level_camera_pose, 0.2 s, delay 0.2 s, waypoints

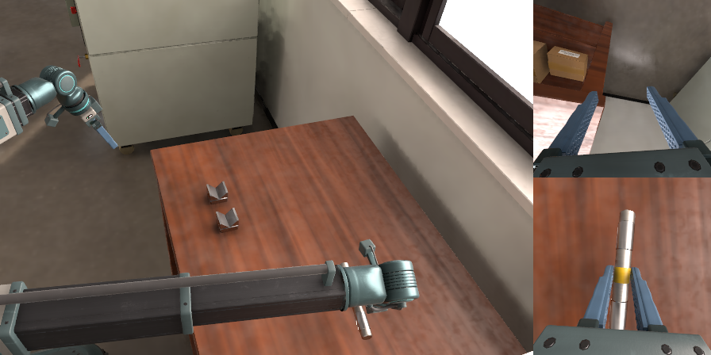R 251 893 512, -6 92 39, 99 0 17, 25. L -412 897 1011, 26 94 22, -65 1 76, 72. Camera 1816, 4 72 70, 100 -6 0
R563723378494592539599500517025 L397724503526594522435501576072

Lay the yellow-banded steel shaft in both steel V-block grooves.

R562723379493592539599500517000
